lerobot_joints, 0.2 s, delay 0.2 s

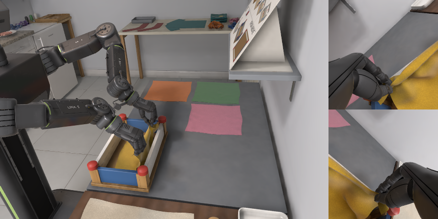R joints 111 29 -123 106 52 -56 94, 581 -83 127, 13 0 -99, 99 3 13, 0, tips 13 33 105, 18 44 106, 4 42 104, -11 38 102, -23 40 92. L joints 110 30 -124 108 48 -60 100, 576 100 111, 14 1 -99, -99 -6 -14, 0, tips 14 -31 104, 19 -42 106, 2 -37 105, -11 -38 103, -24 -40 92. Torso joints 644. Base. Camera 859 -742 713, -22 83 -52, 97 21 -7
{"right_j1.pos": 111.4, "right_j2.pos": 28.6, "right_j3.pos": -123.2, "right_j4.pos": 106.3, "right_j5.pos": 51.7, "right_j6.pos": -56.3, "right_j7.pos": 94.5, "right_grip.pos": 0, "right_thumb_x.pos": 13.2, "right_thumb_y.pos": 33.4, "right_thumb_z.pos": 104.9, "right_index_x.pos": 17.6, "right_index_y.pos": 44.4, "right_index_z.pos": 106.1, "right_middle_x.pos": 4.4, "right_middle_y.pos": 41.8, "right_middle_z.pos": 104.5, "right_ring_x.pos": -10.6, "right_ring_y.pos": 37.8, "right_ring_z.pos": 102.2, "right_little_x.pos": -23.2, "right_little_y.pos": 39.8, "right_little_z.pos": 91.9, "left_j1.pos": 109.8, "left_j2.pos": 29.9, "left_j3.pos": -124.1, "left_j4.pos": 108.1, "left_j5.pos": 48.3, "left_j6.pos": -60.1, "left_j7.pos": 100.0, "left_grip.pos": 0, "left_thumb_x.pos": 13.9, "left_thumb_y.pos": -30.9, "left_thumb_z.pos": 104.3, "left_index_x.pos": 18.8, "left_index_y.pos": -42.3, "left_index_z.pos": 105.6, "left_middle_x.pos": 2.4, "left_middle_y.pos": -37.4, "left_middle_z.pos": 104.8, "left_ring_x.pos": -10.7, "left_ring_y.pos": -38.4, "left_ring_z.pos": 102.5, "left_little_x.pos": -23.6, "left_little_y.pos": -39.6, "left_little_z.pos": 91.8, "t1.pos": 644.5, "forward.pos": 0.0, "left.pos": 0.0, "turn_left.pos": 0.0}

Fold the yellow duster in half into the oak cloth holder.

{"right_j1.pos": 117.7, "right_j2.pos": 30.1, "right_j3.pos": -120.3, "right_j4.pos": 108.7, "right_j5.pos": 67.3, "right_j6.pos": -59.8, "right_j7.pos": 85.9, "right_grip.pos": 0, "right_thumb_x.pos": 17.2, "right_thumb_y.pos": 64.5, "right_thumb_z.pos": 88.4, "right_index_x.pos": 16.2, "right_index_y.pos": 25.3, "right_index_z.pos": 97.2, "right_middle_x.pos": 4.3, "right_middle_y.pos": 35.7, "right_middle_z.pos": 101.2, "right_ring_x.pos": -10.6, "right_ring_y.pos": 37.7, "right_ring_z.pos": 102.2, "right_little_x.pos": -22.7, "right_little_y.pos": 39.7, "right_little_z.pos": 91.8, "left_j1.pos": 115.9, "left_j2.pos": 31.3, "left_j3.pos": -121.0, "left_j4.pos": 110.2, "left_j5.pos": 63.6, "left_j6.pos": -63.9, "left_j7.pos": 93.9, "left_grip.pos": 0, "left_thumb_x.pos": 16.9, "left_thumb_y.pos": -60.0, "left_thumb_z.pos": 90.0, "left_index_x.pos": 15.0, "left_index_y.pos": -23.2, "left_index_z.pos": 96.1, "left_middle_x.pos": 4.7, "left_middle_y.pos": -30.3, "left_middle_z.pos": 100.6, "left_ring_x.pos": -10.6, "left_ring_y.pos": -39.0, "left_ring_z.pos": 102.5, "left_little_x.pos": -23.5, "left_little_y.pos": -39.5, "left_little_z.pos": 91.8, "t1.pos": 645.4, "forward.pos": -0.1, "left.pos": 0.0, "turn_left.pos": 0.0}
